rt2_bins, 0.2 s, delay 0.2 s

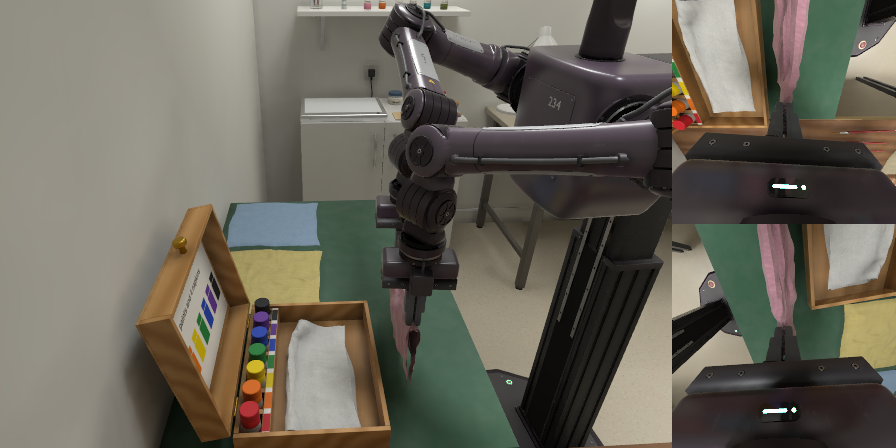R 405 68 172, 0 0 -100, 99 -16 0, 2. L 432 245 172, 0 -1 -100, -99 16 0, 2. Base. Camera 633 808 681, -11 -86 -50, -99 13 1

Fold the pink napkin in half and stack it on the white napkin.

0 128 128 128 128 128 128 255 128 128 128 128 128 128 253 128 132 132
